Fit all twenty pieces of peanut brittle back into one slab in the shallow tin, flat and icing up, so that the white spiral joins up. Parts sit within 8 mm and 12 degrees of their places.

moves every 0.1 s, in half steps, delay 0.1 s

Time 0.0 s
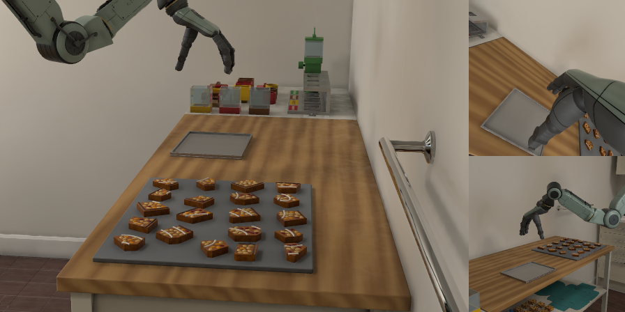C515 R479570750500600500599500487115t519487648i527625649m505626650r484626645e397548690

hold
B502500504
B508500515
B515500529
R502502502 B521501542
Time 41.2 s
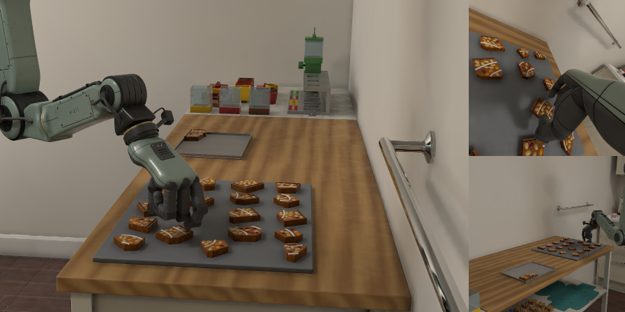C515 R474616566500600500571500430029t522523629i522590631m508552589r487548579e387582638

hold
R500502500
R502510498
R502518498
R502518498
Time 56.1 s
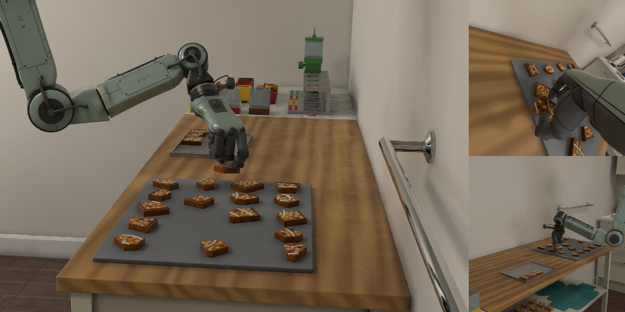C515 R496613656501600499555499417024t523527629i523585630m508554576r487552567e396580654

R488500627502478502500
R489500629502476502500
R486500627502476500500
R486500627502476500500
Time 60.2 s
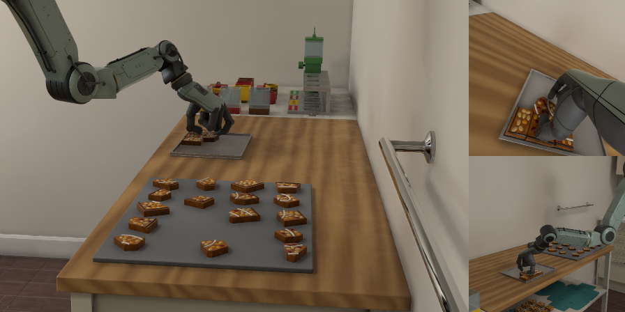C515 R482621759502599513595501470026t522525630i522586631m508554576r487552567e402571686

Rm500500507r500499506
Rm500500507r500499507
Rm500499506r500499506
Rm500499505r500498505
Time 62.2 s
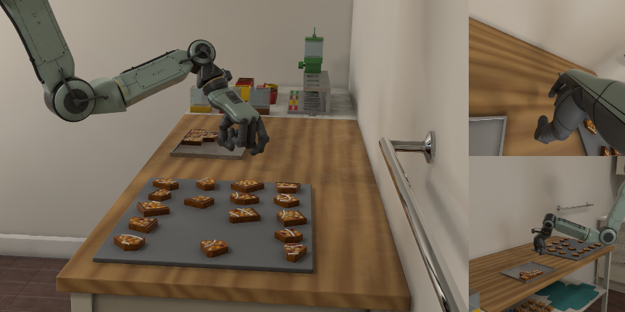C515 R506615687499600501578501437032t522521632i521592633m508552589r487548580e405577664

R539500382498516498500
R539500382498516498500
R537500382498518498500
R539500382498518498500
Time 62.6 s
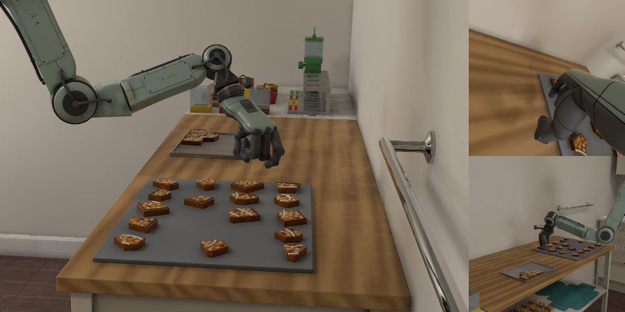C515 R515615661500600501569501428032t522521632i521592633m508552589r487548580e409576658

R539498382498518498500
R539500382498518500500
R537500384498518500500
R533500401500514498500
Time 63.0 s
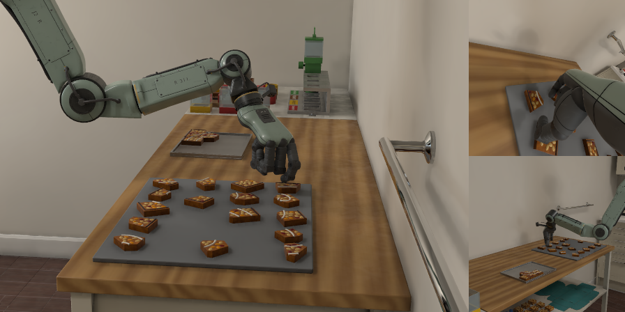C515 R523615634499600501558501419032t522521632i521592633m508552589r487548580e417574651

R526502422500512498500
R517504447498508498500
R510506468498504498500
R506504487
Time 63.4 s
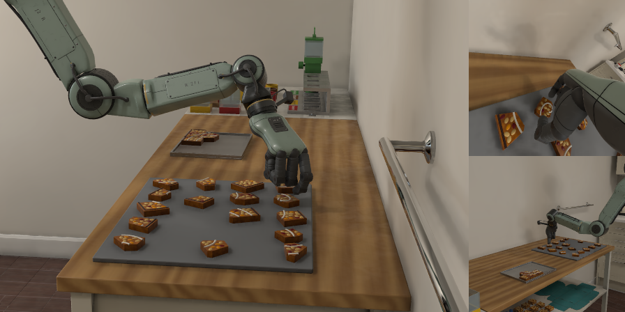C515 R529616618500600501552501414032t522521632i521592633m508552589r487548580e424570645

hold
R500500500
hold
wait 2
R498508500500502500500
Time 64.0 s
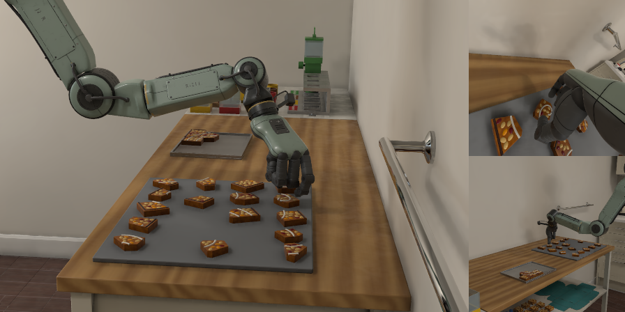C515 R529617618500600500552500414032t522521632i521592633m508552589r487548580e424570645

R496516501
R498518500
R500516500
hold
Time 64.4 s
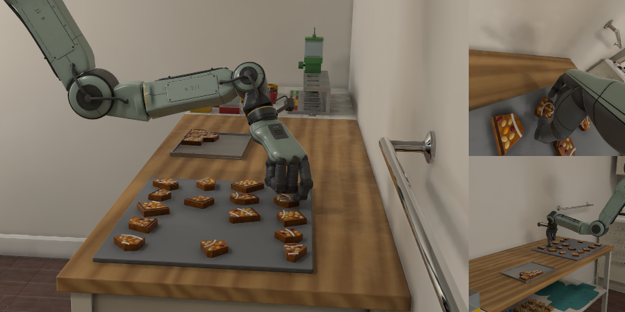C515 R529620618500600500551500414032t522521632i521592633m508552589r487548580e424571645

R500504500
R500500500
hold
hold
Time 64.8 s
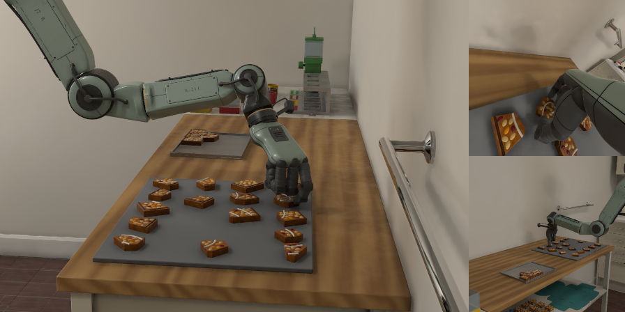C515 R529621618500600500551500414032t522521632i521592633m508552589r487548580e424571645

hold
Rt500504497i500496498
Rt501505497i501495498
Ri501495498
Rt500501500i500500499
Rt499500501i500499500
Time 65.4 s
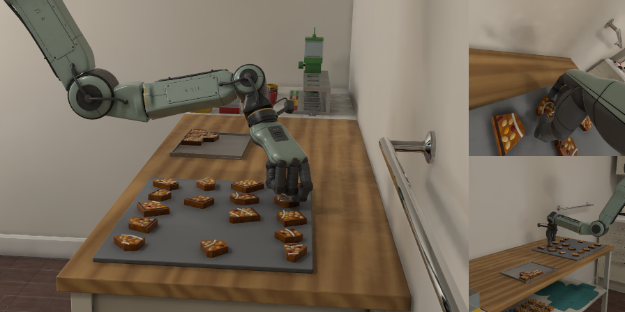C515 R529620618500600500551500414027t523524629i522589631m508552589r487548580e424571645

Rt499502500i500497499m500500497r500500497
Rt500504500i501495499m500500496r500500496
hold
R500496500t501508497i501493497m500500496r500500496
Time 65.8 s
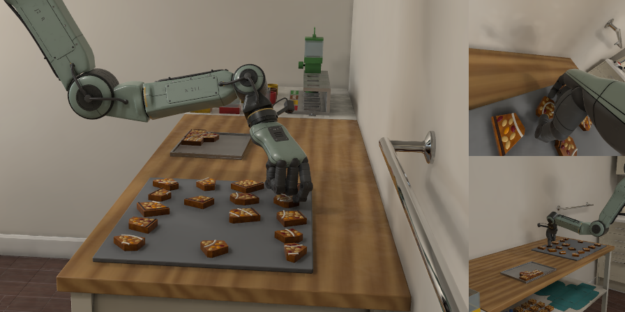C515 R529620618500600500551500414027t522524630i522589631m508552586r487548576e424571645

R500488500i501493498m500500496
R497478506500496500500m500500496r500500497
R494468519500488500500m500500496r500501497
R487472540500478500500m500500496r500501497
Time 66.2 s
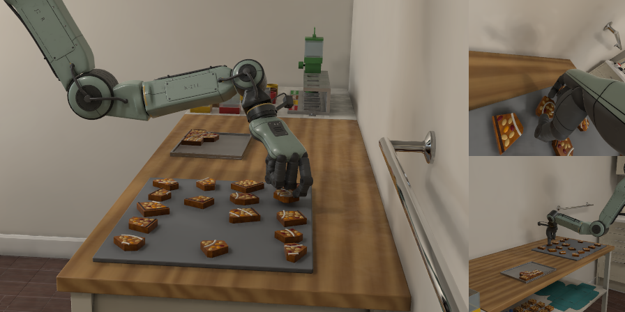C515 R528616619500600500555500416027t522524629i522589631m508552581r487549572e422571646

R478482563500464500500
R469494585500450500500t500507498m500501497r500501497
R464498597500442500500
R463500604500440500500
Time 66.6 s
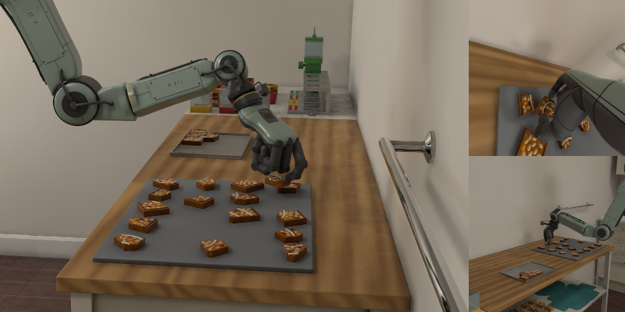C515 R522614637500600500580499440028t522524629i522589631m508553577r487550569e411576649

R465500605500438502500m500501499r499502499
R465502605502436502500
R463502606502438500500
R463500606502438500500
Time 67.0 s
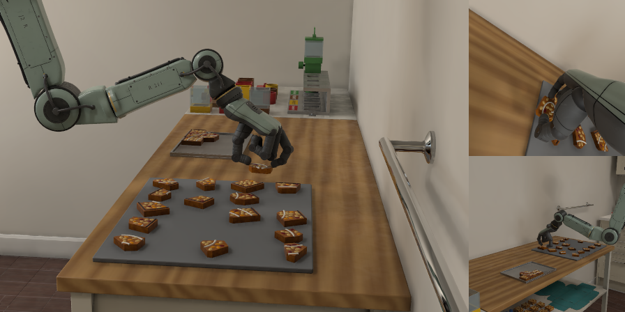C515 R515614657500600499597500478028t522524629i522589631m508554576r486552568e403579650

R464500608502438502500
R466500607502438502500
R465500605502436500500
R463502606502436502500
